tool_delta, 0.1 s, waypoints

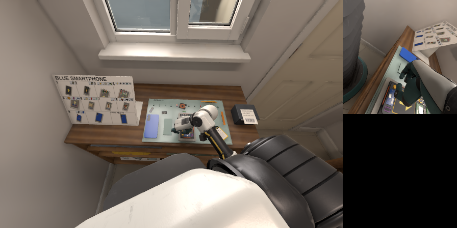R 56 656 285, 0 100 0, -100 0 9, 5, tips 17 33 106, 18 61 108, 7 44 74, -9 40 66, -21 39 60. Base. Camera 708, 0 85 53, 100 -1 0

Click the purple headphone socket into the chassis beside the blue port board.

R500500500502499500501t500500500i500500500m500500500r500500500l500500500 B499500474
